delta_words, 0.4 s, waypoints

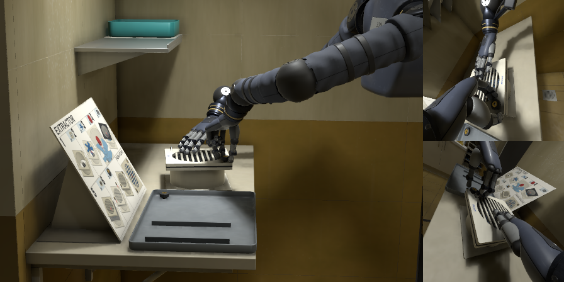R -5 511 2089, -3 98 -21, -54 -19 -82, 29, tips 56 104 74, 27 143 97, 4 153 102, -18 145 98, -40 123 85. L 44 462 1928, 0 100 0, 55 0 -83, 36, tips 15 -21 125, 24 -72 126, 6 -72 125, -10 -41 66, -22 -39 59. Camera 563, 0 21 98, 100 -1 0

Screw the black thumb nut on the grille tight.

R right 2 down 10 away 2 tipaway 2 tipright 2 close 15t500501499i500500500m498485514r500498502l500500501 L left 1 down 2 away 1 ccw 3 close 8t500494500i500506500m500505500r500500500l500500500
